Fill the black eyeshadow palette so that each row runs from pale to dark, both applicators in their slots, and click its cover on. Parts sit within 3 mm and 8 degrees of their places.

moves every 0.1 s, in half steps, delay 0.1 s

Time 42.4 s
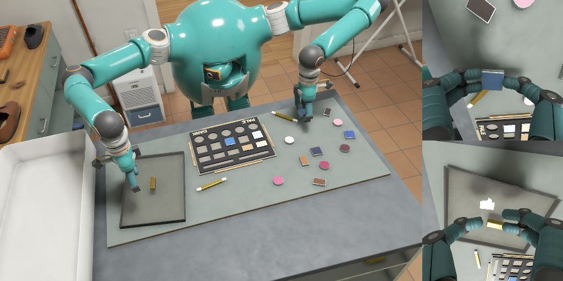C547 R428694397500600499463501593028t500477629i512521630m488522630e386647458 L558706464500600500508500400028t500523629i512478630m488478630e614631505

L392498460500490500500e422490411
L392500460500490500500e419494418
L391500462499490502500e414496427
L397502465499490502500e415498438
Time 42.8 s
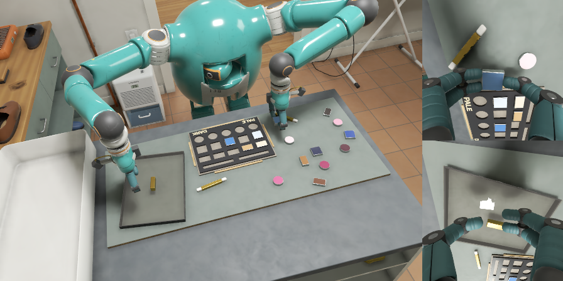C547 R428694396500600499463501593028t500477629i512521630m488522630e386647458 L535706455501600501515501401028t500523629i512478630m488478630e596629487

L399504464500490500500e410504443
L412508466499492502500e420508454
L430516475499494502500e434510466
L458520485
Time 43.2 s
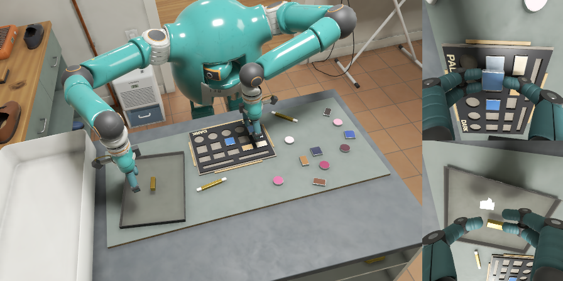C547 R427694396500600499463501593028t500477629i512521630m488522630e386647458 L515707448500600501522501402028t500523629i512478630m488478630e579630476

L483520494497498501500
L496514498
hold
L502502501
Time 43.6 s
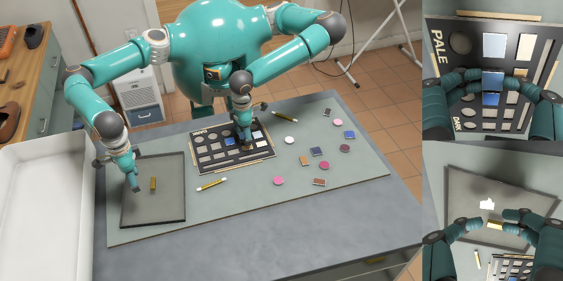C547 R428694396500600499463501593028t500477629i512521630m488522630e386647458 L511711446500600500523500403028t500523629i512478630m488478630e577632475

hold
hold
L500502500500498500500
L499504502500496500500
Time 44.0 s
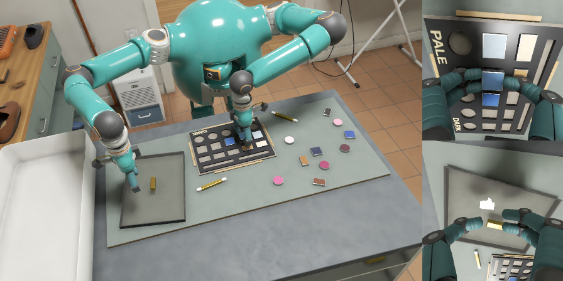C547 R428694396500600499463501593028t500477629i512521630m488522630e386647458 L511711446500600500523500403028t500523629i512478630m488478630e577632475

L499506502
hold
L500502500
hold
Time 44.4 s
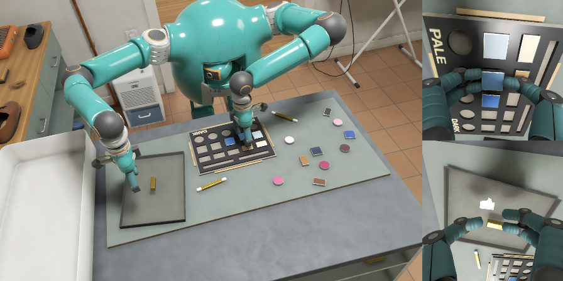C547 R428694396500600499463501593028t500477629i512521630m488522630e386647458 L511712446500600500525500403028t500523629i512478630m488478630e577632475

hold
L500502500t500497499
Lt500499500i500501500m500501500
L500502500500498500500t500501500i500499500m500499500
Lt500502500i500498500m500498500
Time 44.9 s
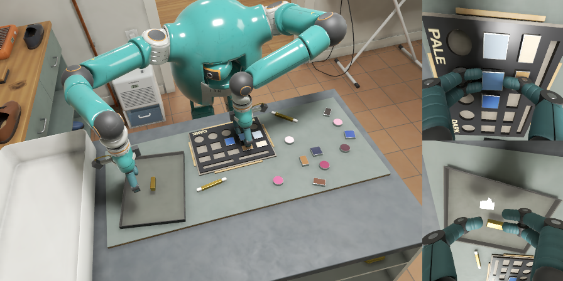C547 R428694396500600499463501593028t500477629i512521630m488522630e386647458 L511712446500600500525500403029t500524629i512477631m488477631e577632475

Lt500503500i500496500m500496500
Lt500505500i500496500m500496500
L500494500t500507500i500495500m500495500
L501488498t500507501
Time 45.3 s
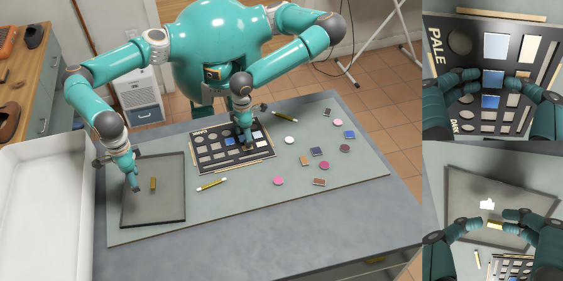C547 R428694397500600499463501593028t500477629i512521630m488522630e386647458 L511712447500600500526500403038t500528629i512473631m488473631e577632475

L507480499t500504501
L521474499502496501500t500501500
L550476499500484500500t500499500
L580482498500472500500
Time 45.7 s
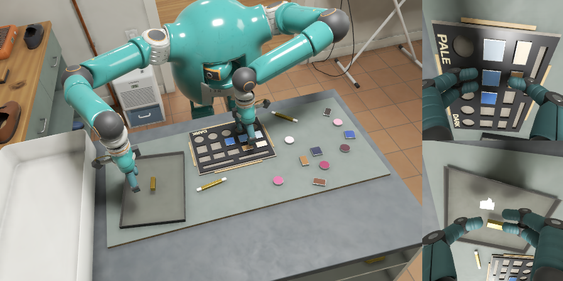C547 R427694396500600499463501593028t500477629i512521630m488522630e386647458 L516707446500600500531500405044t500532629i512471631m488471631e582630478

L603490497500460500500
L617496495501452498500
L622500495501452498500
L622500495500452500500e571500559
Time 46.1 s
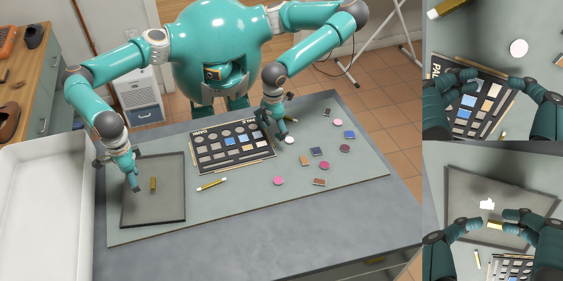C547 R428694396500600499463501593028t500477629i512521630m488522630e386647459 L541706446500600500560500420043t500531630i512471631m488471631e599629488

L621500497500450500500e565498562
L621500497500450500500
L622498495500452500500
L622500495501452498500
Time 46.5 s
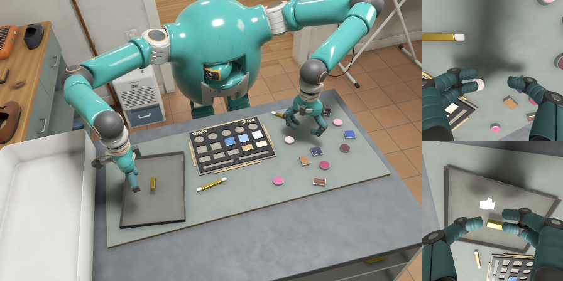C547 R428694397500600499463501593028t500477629i512521630m488522630e386647458 L567705445499600500585501447043t500531630i512471631m488471631e612630502

L621502497501450498500
L615504496498452499500e532508548
L601512496498456499500e521506533
L582520497501464498500
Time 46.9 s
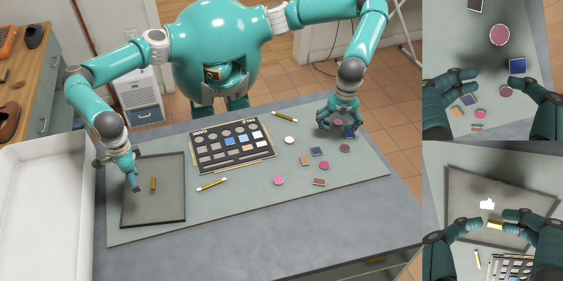C547 R428694397500600499463501593028t500477629i512521630m488522630e386647458 L592707445499600499598500481043t500531630i512471631m488471631e619633512

L548526498501476498500
L521526498500488500500
L505516498500496500500
hold
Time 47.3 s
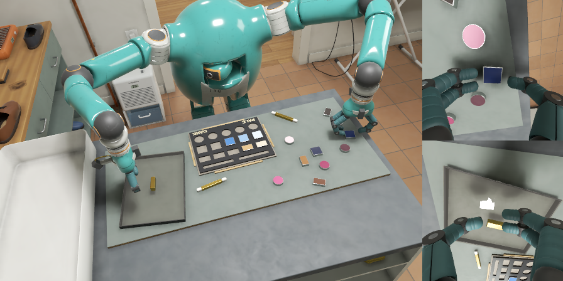C547 R428694396500600499463501593028t500477629i512521630m488522630e386647458 L599712444500600500600500493043t500531630i512471631m488471631e621635513

hold
hold
L500516500498498499500t500491500i500509500m500509500
L498532499t500487500i500512500m500512500
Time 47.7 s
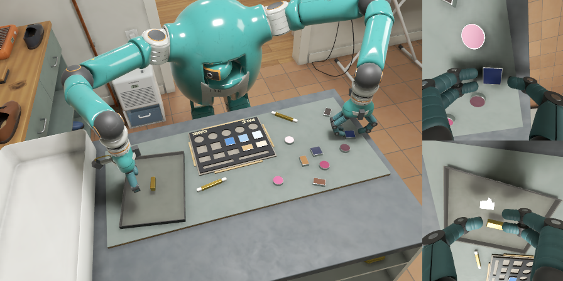C547 R428694397500600499463501593028t500477629i512521630m488522630e386647458 L599713444500600499600500493040t500529630i512472631m488472631e621635513

L499526502t500493500i500506500m500506500
L500510500t500500499i500500499m500500499
Lt500499498i500500499m500500499
Lt500497498i500501499m500501499
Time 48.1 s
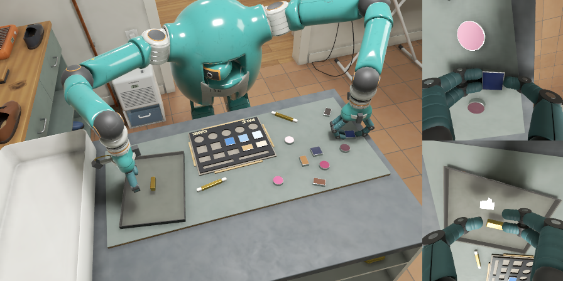C547 R427694397500600499463501593028t500477629i512521630m488522630e386647458 L599716444500600499600500494029t500524629i512478630m488477630e621636512

L500506500t500497499
Lt500496499i500503500m500504500
hold
Lt500496499
Li500503500
Lm500503499
L502502501
L500488500
L493472501503504499500
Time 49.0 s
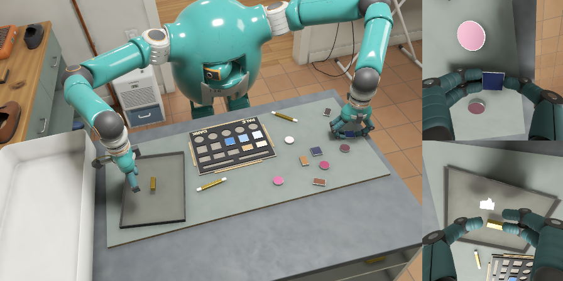C547 R428694396500600499463501593028t500477629i512521630m488522630e386647458 L598715444500600499600500494028t500523629i512478630m488478630e621636512

L466456501500512500500
L436452498500522500500
L407466497500532500500
L386486498500538500500t500495499i500504499m500504499e465480455
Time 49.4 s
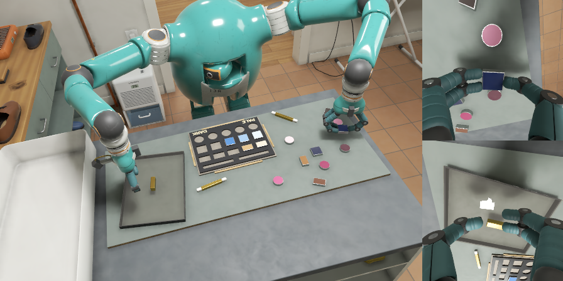C547 R428694397500600499463501593028t500477629i512521630m488522630e386647458 L586706444500600500598500478028t500523629i512478630m488478630e618633509

L377496498500540500500e456480446
L377498498500538500500
L380498497502538501500
L380500497502538501500
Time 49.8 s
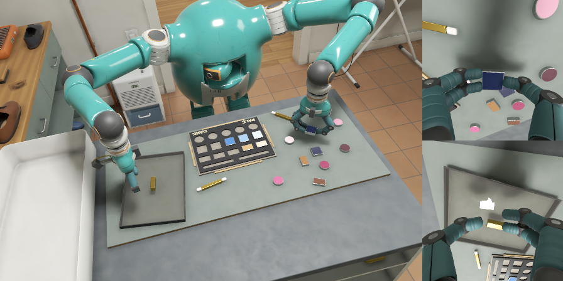C547 R428694397500600499463501593028t500477629i512521630m488522630e386647458 L559706443500600500587500451028t500523629i512478631m488478630e607629497

L379502499500540500500
L377502498499540502500e425492441
L380500497499538502500
L380498497500538500500
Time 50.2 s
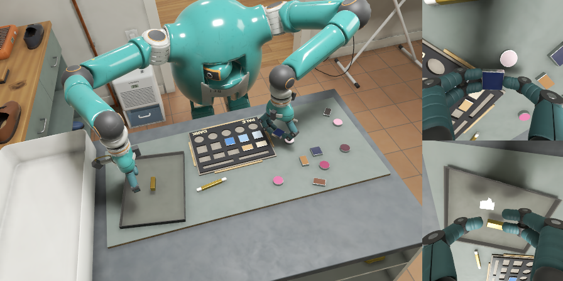C547 R428694396500600499463501593028t500477629i512521630m488522630e386647458 L533706442500600500569500427028t500523629i512478631m488478630e592628484

L379500499502538501500
L377500498501538503500
L379502499499538502500
L384504499500538500500
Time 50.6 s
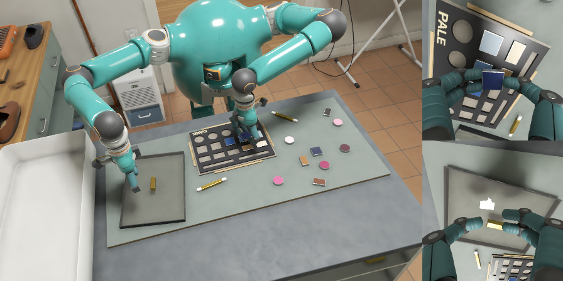C547 R428694396500600499463501593028t500477629i512521630m488522630e386647458 L506706441500600500545500411028t500523629i512478631m488478630e571631473

L397508499500536500500
L415514499499530502500
L448520500499518502500
L476524499499510502500
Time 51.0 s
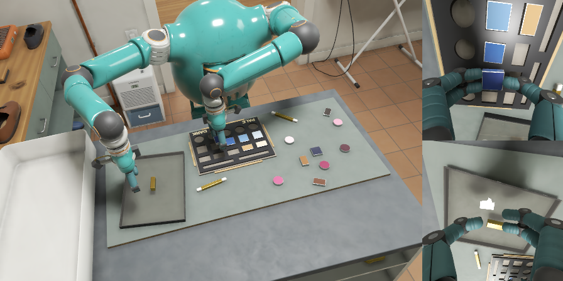C547 R427694396500600499463501593028t500477629i512521630m488522630e386647458 L488709441500600501524501403028t500523629i512478631m488478630e555635469

L494516499
hold
L500500500
hold
hold
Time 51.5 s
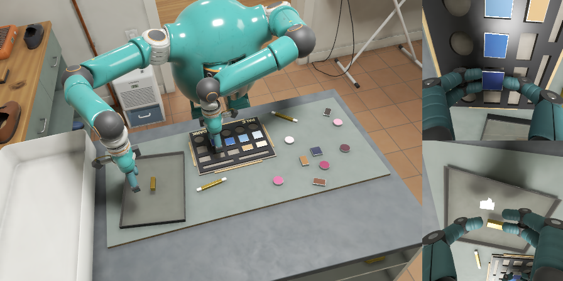C547 R428694397500600499463501593028t500477629i512521630m488522630e386647458 L487711441500600500522500403028t500523629i512478631m488478630e554636469

L498506499
L499510497
L499510497
L500506500
hold
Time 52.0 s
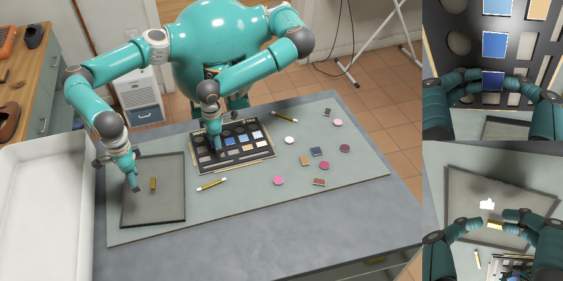C547 R428694396500600499463501593028t500477629i512521630m488522630e386647458 L487712440500600500523500403028t500523629i512478631m488478630e554637469

hold
L500500500
hold
Lt500496498m500503499
L500502500500502500500t500499500i500501500m500501500
Lt500501500i500499500m500499500
Lt500502500i500498500m500498500
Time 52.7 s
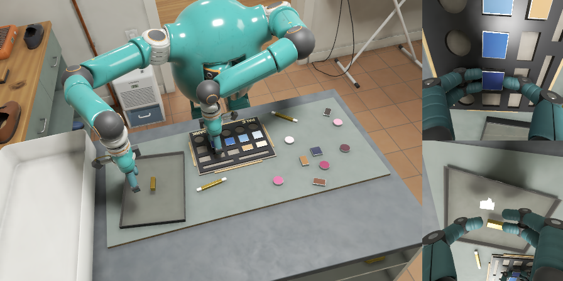C547 R428694397500600499463501593028t500477629i512521630m488522630e386647458 L487713441500600500522500402028t500523629i512478631m488478631e554637469

Lt500503500i500496500m500497500
Lt500503500i500496500m500496500
Lt500503500m500497500
L500496500i500497500
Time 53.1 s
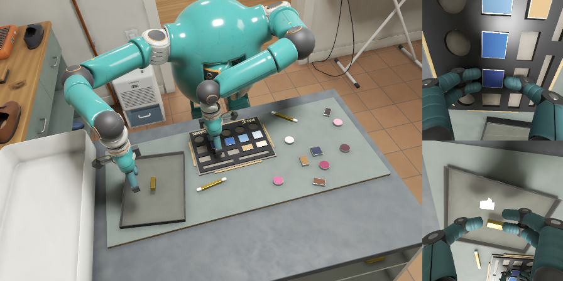C547 R428694397500600499463501593028t500477629i512521630m488522630e386647458 L487713441500600500522500402035t500526629i512475630m488475630e554637469

L501490498
L506478496
L518472496500494500500i500500501
L545474487500478500500i500501500e535474511
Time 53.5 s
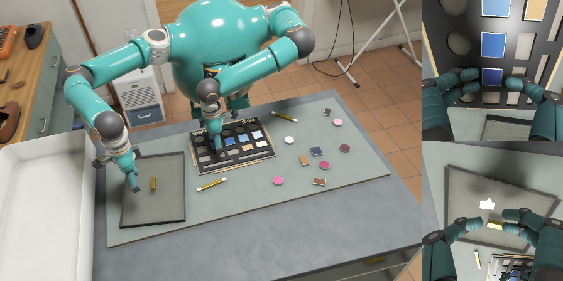C547 R428694396500600499463501593028t500477629i512521630m488522630e386647458 L488710440500600500522500402038t500528629i512472630m488473630e556635469

L574478475500458500500
L597488469500442500500
L609498466500434500500
L613498464500432500500
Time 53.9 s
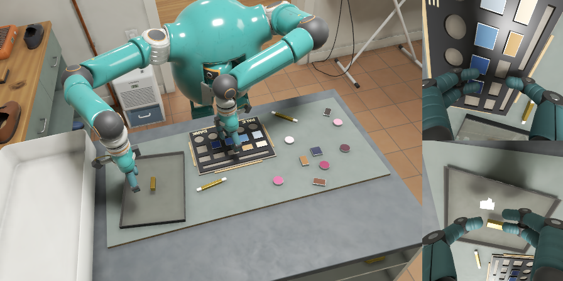C547 R428694397500600499463501593028t500477629i512521630m488522630e386647458 L505706435499600500554500416038t500528629i512473631m488473630e570631473

L615498464501432498500
L615500464501430498500
L613500464500430500500
L613502464500430500500
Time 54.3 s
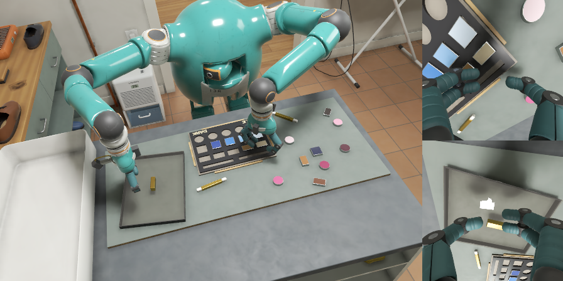C547 R428694397500600499463501593028t500477629i512521630m488522630e386647459 L530706428500600500589500454038t500528629i512473631m488473630e585631478

L610504464501432498500
L596512471501440498500
L575518476498448499500
L546524485498466499500
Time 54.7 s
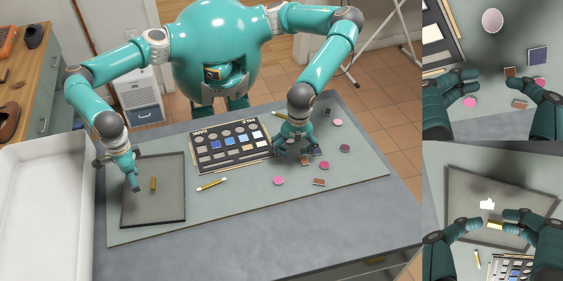C547 R428694396500600499463501593028t500477629i512521630m488522630e386647459 L553708421500600500600500502038t500528629i512473631m488473630e593633482

L519526494500484500500e499504497
L505516498500494500500e498500499
hold
hold
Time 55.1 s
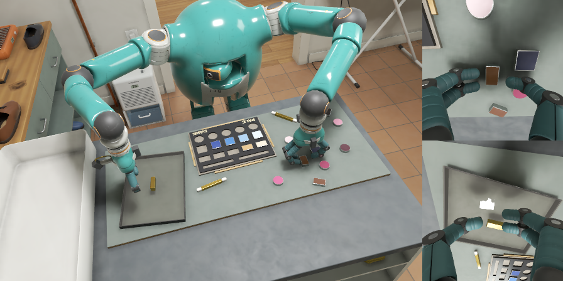C547 R427694396500600499463501593028t500477629i512521630m488522630e386647458 L557712419500600500599500514038t500528629i512473631m488473630e593634482

hold
L498512499t500496500i500504500m500504500
L498522499501502498500t500488500i500512500m500512500
L500524500i500512500
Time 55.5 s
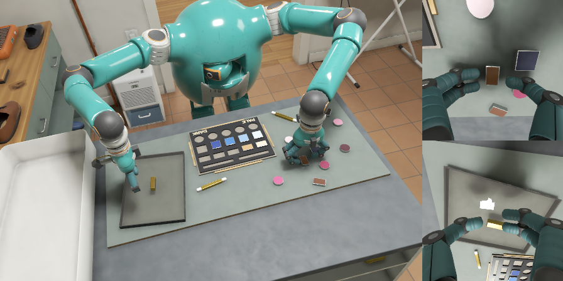C547 R428694397500600499463501593028t500477629i512521630m488522630e386647458 L557713420500600500599500514034t500526629i512475631m488475630e593635481

L500518500t500491500i500512500m500511500
L500510500t500499500i500502500m500502500
L500508500500500500500t500504499i500500499m500500499
Lt500502498i500501498m500501498
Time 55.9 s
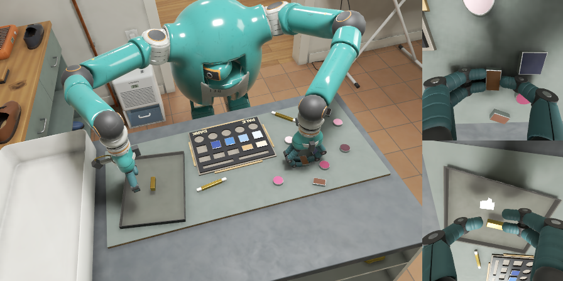C547 R427694397500600499463501593028t500477629i512521630m488522630e386647458 L557716419500600500599500513018t500519630i512484631m488483631e592636481

Lt500499498i500502499m500502499
hold
Lt500496499i500504500m500504500
Lt500496499
Lt500496499
Lt500495499i500504500m500504500
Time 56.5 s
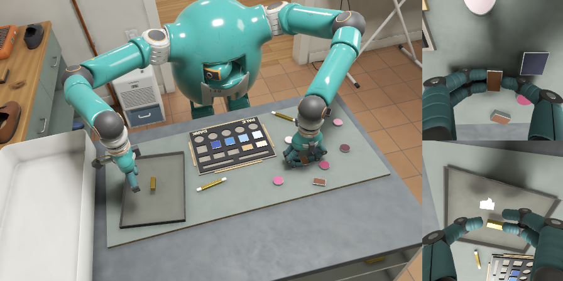C547 R427694397500600499463501593028t500477629i512521630m488522630e386647458 L556716419500600500599500513018t500520629i512485630m488485630e592636481

hold
L504504502m500504499
L504492502500502500500
L498478504500506500500
L479462505500522500500
L459454510500540500500
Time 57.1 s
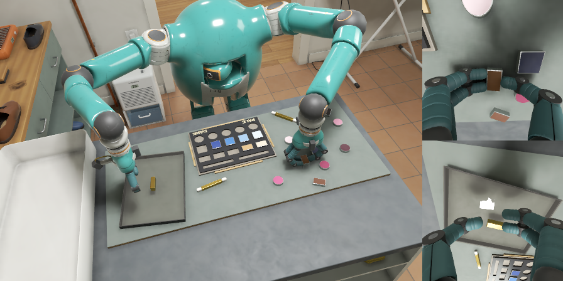C547 R428694396500600499463501593028t500477629i512521630m488522630e386647458 L556713420500600500600500509018t500520629i512485631m488485630e592634482

L433464517501556498500
L411478524501566498500
L401490526500570500500
L399496527502570501500
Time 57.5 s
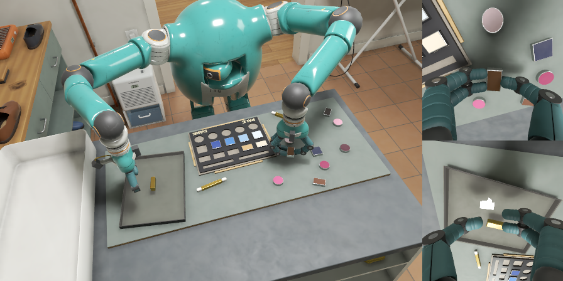C547 R428694396500600499463501593028t500477629i512521630m488522630e386647458 L540706424501600500594499466018t500520629i512485631m488485630e586632479

L399500527502568501500
L399502527499568502500
L403502527499568502500e445502481
L406506526500570500500e437506479
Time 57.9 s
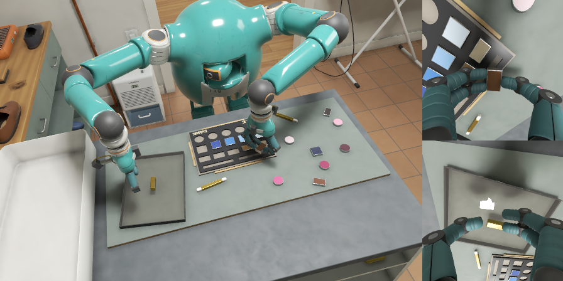C547 R428694396500600499463501593028t500477629i512521630m488522630e386648458 L518706429500600500564500423018t500520629i512485631m488485630e574632474

L420510520500562500500i500505497e446508483
L438514515499552502500e456514484
L466520509501534503500
L487522504502518501500
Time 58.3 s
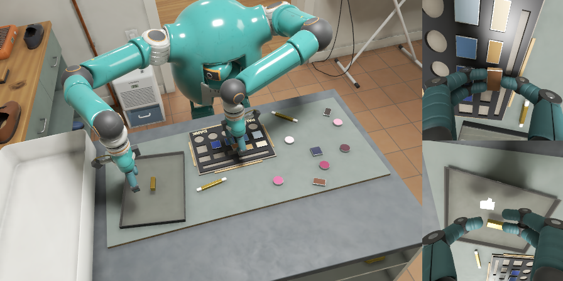C547 R427694397500600499463501593028t500477629i512521630m488522630e386647458 L502708433500600500526500403017t500520629i512485630m488485630e565635470

L498512499500506500500
L500504500
hold
L500500500
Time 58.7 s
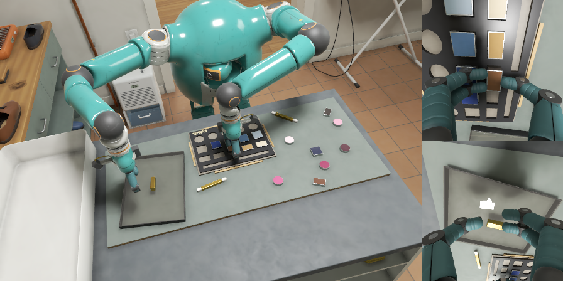C547 R428694397500600499463501593028t500477629i512521630m488522630e386647458 L501711433500600500521500402017t500520629i512485630m488485630e564636470

hold
L498504499500498500500
L497506501500496500500
L497506501
L499504502
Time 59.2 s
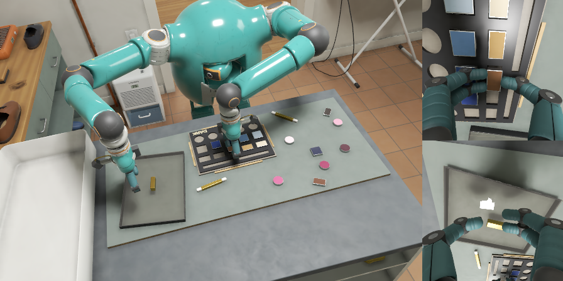C547 R428694396500600499463501593028t500477629i512521630m488522630e386647458 L501711433500600500523500403017t500520629i512485630m488485630e564637470

L500502500
hold
hold
hold
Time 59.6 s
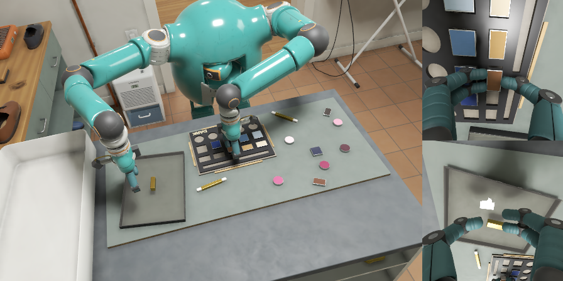C547 R428694396500600499463501593028t500477629i512521630m488522630e386647458 L501712433500600500523500403017t500520629i512485630m488485630e564637470

L500502500t500498499i500502499m500502499
L501502498t500500501i500501500m500501500
Lt500502500i500499500m500498500
Lt500503500i500497500m500497500
Lt500503499i500496500m500496500
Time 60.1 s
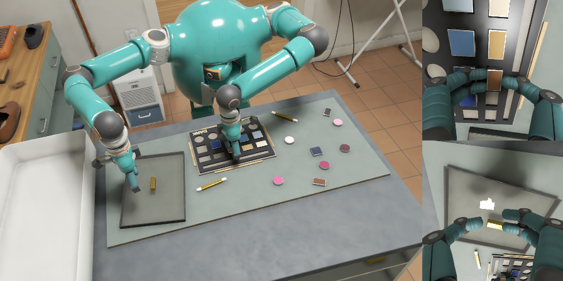C547 R428694396500600499463501593028t500477629i512521630m488522630e386647458 L501712433500600500523500403021t500522630i512484631m488483631e564637470

Lt500507500i500490500m500491500
L500496500t500508501i500488500m500488500
L502488501i500489500
L507480499500498500500t500503500i500492500
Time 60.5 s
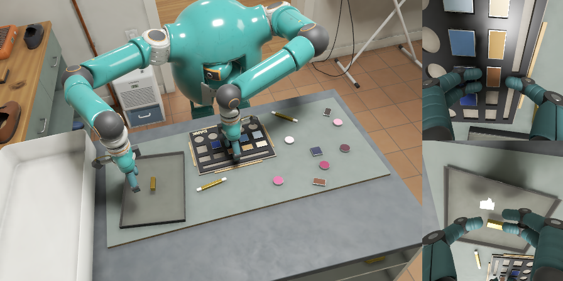C547 R428694396500600499463501593028t500477629i512521630m488522630e386647458 L501711433500600500523500403040t500530630i512473631m488473631e564636470

L516476499500494500500i500497500
L542478497500478500500
L571482494500458500500i500501500
L592490491500442500500
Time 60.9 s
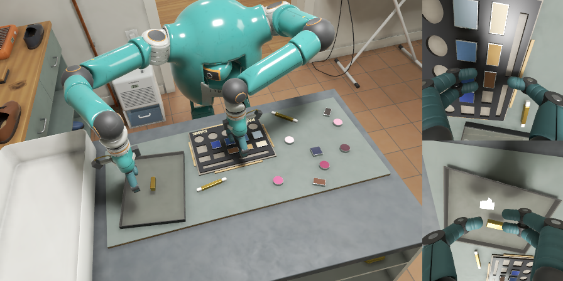C547 R427694396500600499463501593028t500477629i512521630m488522630e386647458 L510706433500600500539500408043t500531630i512470631m488470631e571633473

L606496491500434500500
L612500492500430500500
L613500490501428498500
L613500490501430498500e561490538
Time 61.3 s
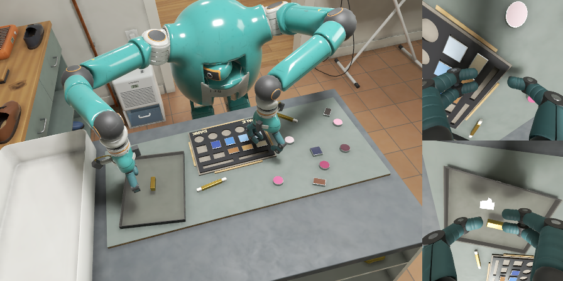C547 R428694397500600499463501593028t500477629i512521630m488522630e386647458 L534706431500600500580500440043t500531630i512470631m488470631e588631480

L613500490500428500500e558488541
L610502491500430500500
L606504491500432500500
L591514493501436498500
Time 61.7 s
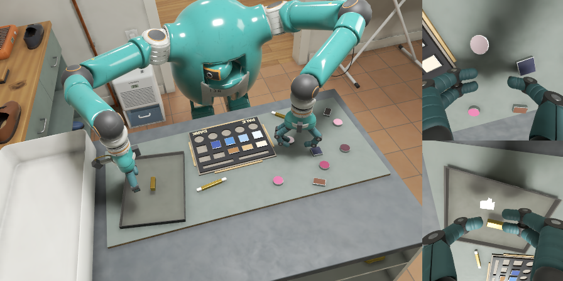C547 R428694397500600499463501593028t500477629i512521630m488522630e386647458 L558706429499600500599501489043t500531630i512470631m488470631e600630489

L569520493501446498500
L540524496500466500500
L519524498500482500500
L504514500
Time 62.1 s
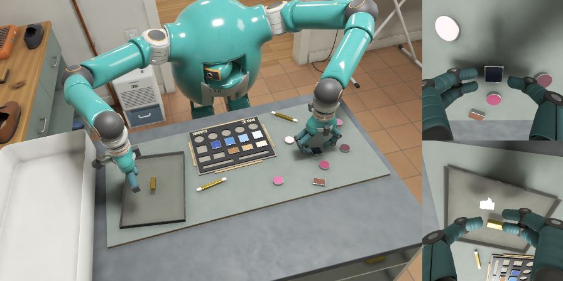C547 R428694397500600499463501593028t500477629i512521630m488522630e386647458 L568711429500600500598500518043t500531630i512470631m488470631e604632491

hold
hold
L498518499t500495500i500504500m500504500
L498532499t500487500i500512500m500512500
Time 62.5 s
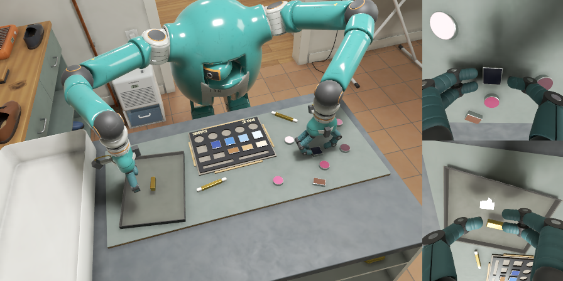C547 R428694397500600499463501593028t500477629i512521630m488522630e386647458 L568713429500600500598500518042t500530630i512471631m488471631e603633491

L500528500i500512500m500512500
Lt500500499i500500499m500500499
Lt500501499i500499499m500499499
L502510501t500498497i500501498m500501498
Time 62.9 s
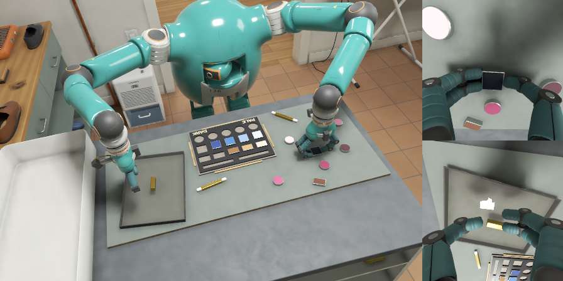C547 R427694397500600499463501593028t500477629i512521630m488522630e386647458 L568716428500600500598500518030t500524629i512477630m488477630e603635490

Lt500498499
L500506500t500496499i500503500m500503500
Li500503500m500503500
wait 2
L500490500501502498500
